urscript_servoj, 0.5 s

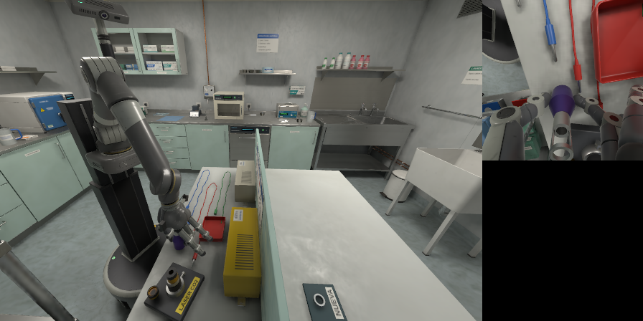R joints 18 44 6 102 -17 40 -32, 594 -128 914, 0 0 -100, 97 23 0, 38, tips 0 -33 175, 30 120 161, 0 29 177, -30 116 164. Torso joints 855. Base. Camera 1028 -416 1506, -42 78 -46, 88 48 1
servoj([0.3124, 0.7643, 0.0960, 1.7843, -0.2927, 0.6930, -0.5629])
rq_move(191)
set_thumb([0.000, -0.033, 0.175])
set_index([0.030, 0.120, 0.161])
set_middle([0.000, 0.029, 0.177])
set_ring([-0.030, 0.116, 0.164])
set_torso([0.855])
set_base([0.000, 0.000, 0.0000])

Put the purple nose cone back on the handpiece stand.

servoj([0.4272, 0.7084, 0.2070, 1.6788, -0.4254, 0.8995, -1.0124])
rq_move(216)
set_thumb([0.000, -0.019, 0.172])
set_index([0.030, 0.108, 0.171])
set_middle([0.000, 0.010, 0.171])
set_ring([-0.030, 0.106, 0.171])
set_base([0.000, 0.000, -0.0001])
